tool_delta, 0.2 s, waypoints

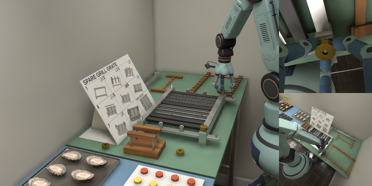R 393 585 1433, 1 100 -1, 93 0 37, 23, tips 0 -20 146, 17 10 145, -17 10 146. Base. Camera 664, -2 38 93, 100 4 0

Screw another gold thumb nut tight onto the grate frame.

R500500499500500555485t500513494i483492491m515488491 B500500500
